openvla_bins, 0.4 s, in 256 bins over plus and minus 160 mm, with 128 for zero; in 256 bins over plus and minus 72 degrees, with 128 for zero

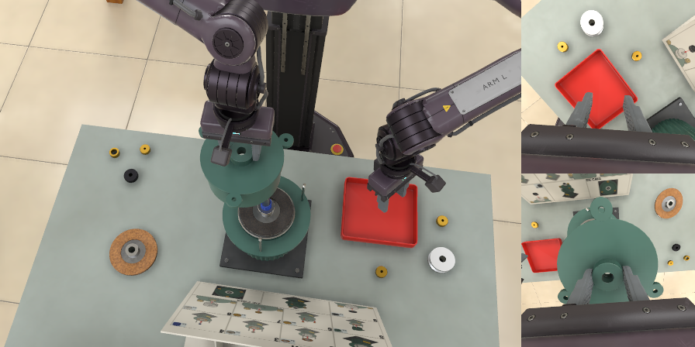R -34 -40 886, 2 43 90, -99 -12 8, 42. L 283 54 1074, 15 56 81, -77 58 -26, 45. Base. Camera 1178, -2 -43 -90

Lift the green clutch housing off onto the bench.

61 104 151 128 128 128 72 65 113 87 120 144 149 105 128 128 128
